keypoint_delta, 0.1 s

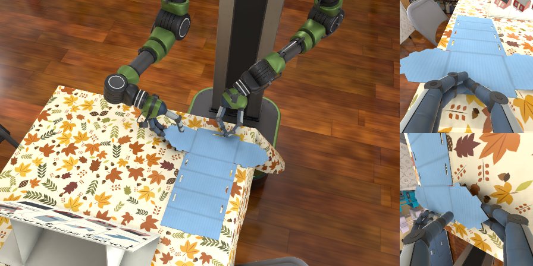R -63 1075 818, 55 82 -17, -79 57 20, 46, tips 0 -32 146, 12 31 147, -12 31 147. L 119 1088 821, -21 61 -77, -96 0 26, 0, tips 0 3 145, 12 -5 146, -12 -5 145. Base. Camera 1113, 2 80 60, 100 -3 0

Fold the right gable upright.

R514466493498503504505497503t500500499i500499500m500500500 L500506500501504503501504503t500499500i500502499m500501501 B500500500
